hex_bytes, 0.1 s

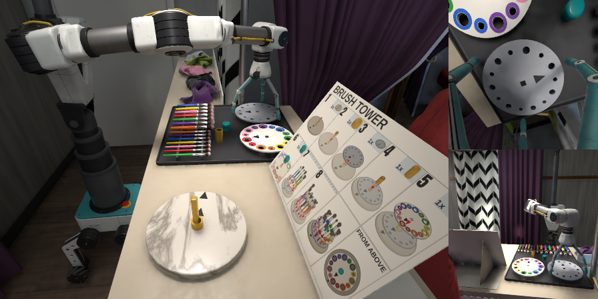R 137 432 936, 0 100 0, -67 0 74, 175, tips 0 -107 191, 90 53 192, -91 53 192. Base. Camera 466, 0 56 83, 100 0 0

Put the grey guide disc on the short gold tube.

8008008008008008001AF8007BB7E88598307E37A88327E2800800800
